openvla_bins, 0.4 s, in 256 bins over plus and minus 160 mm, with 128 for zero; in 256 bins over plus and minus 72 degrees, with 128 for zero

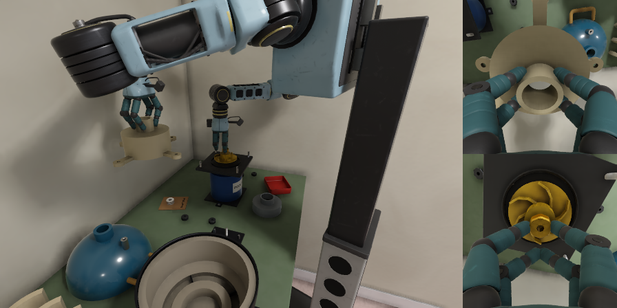R -43 -24 967, 0 91 41, -6 41 -91, 19, tips 19 -17 130, 19 18 130, -19 5 125, -19 -5 126. L -260 -92 702, 1 92 40, -46 36 -81, 30, tips 18 23 130, 19 -23 130, -19 -24 130, -19 24 130. Base. Camera 594, -1 -91 -40

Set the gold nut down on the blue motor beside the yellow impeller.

128 129 123 128 96 114 10 128 124 131 128 134 133 128 133 132 128 123 133 128 128 128 128 128 128 33 128 128 128 128 128 128 128 128 128 128 128 128 128 128 128
